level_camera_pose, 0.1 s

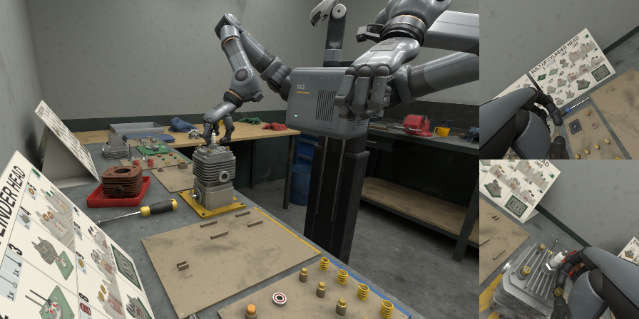R -64 202 805, 0 100 2, -88 1 -48, 7, tips 16 30 107, 25 61 109, 6 44 66, -13 41 59. L 203 61 440, 0 100 0, 77 0 64, 6, tips 17 -30 108, 25 -62 109, 6 -44 75, -13 -40 66. Base. Camera 379, 1 29 96, 100 -4 0
R484550451500600502412501452007t500500500i500500500m500500500r500500500 L551515360500600500577500564006t500500500i500500500m500500500r500500500 B500500500

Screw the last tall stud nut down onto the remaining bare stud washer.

R483550451500600501423500436007t502501501i500501500m500499507r500499506 Li500501500m500501500r500500499
